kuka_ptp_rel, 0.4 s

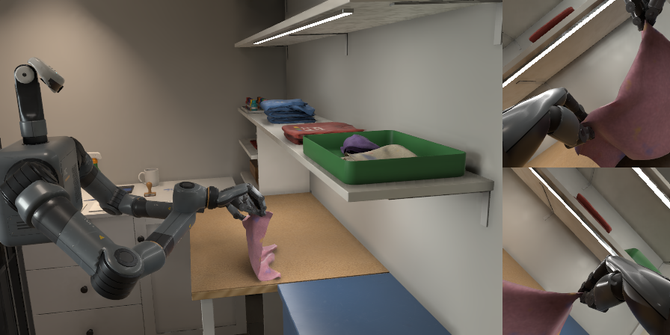R joints 40 40 -56 110 -24 -69 74, 651 -67 1044, 70 -10 -71, 71 9 69, 0, tips 15 43 123, 24 50 125, 6 48 124, -13 48 121. L joints 20 39 -39 105 -17 -43 67, 663 139 949, 58 -9 -81, -81 7 -59, 0, tips 16 -36 124, 24 -49 125, 6 -53 127, -13 -47 121. Torso joints 656. Base. Camera 399 -1322 1463, 18 96 -22, 98 -19 -4

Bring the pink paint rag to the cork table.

R: PTP_REL {A1 -4.91, A2 0.40, A3 -2.01, A4 3.43, A5 -4.97, A6 -1.53, A7 1.82}
L: PTP_REL {A1 -7.32, A2 -0.95, A3 0.65, A4 2.36, A5 -7.55, A6 2.20, A7 2.50}
